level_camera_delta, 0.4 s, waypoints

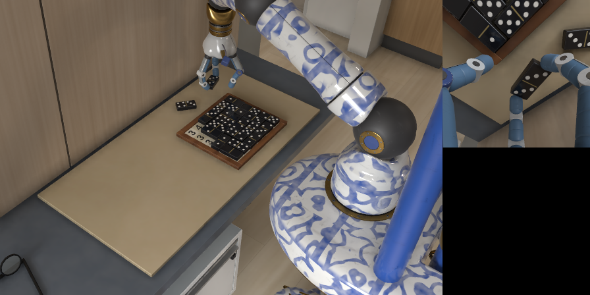R 36 925 1277, 1 100 -4, -94 2 35, 61, tips 0 -37 147, 34 20 147, -33 19 147. Base. Camera 995, 3 68 74, 100 -5 0

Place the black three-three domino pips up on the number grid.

R488501408493422496485t500500500i496498499m503499500
